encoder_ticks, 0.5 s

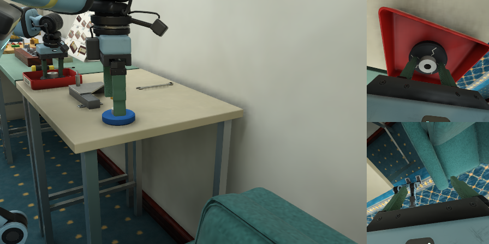R joints 20 117 21 118 118 -86 35, 394 -391 186, 0 0 -100, 0 -100 0, 110. L joints 121 109 -90 135 -97 98 136, 269 503 43, -6 16 -98, -94 -35 0, 54. Torso joints 366. Base. Camera 304 -1033 380, 31 88 -35, 95 -32 3
2280,3376,2290,3394,3391,1067,2442,110,3421,3284,1020,3581,946,3160,3592,54,366,0,0,2048

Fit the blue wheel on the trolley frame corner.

2280,3376,2290,3394,3390,1066,2442,110,3432,3282,1060,3579,978,3198,3589,58,366,0,0,2048
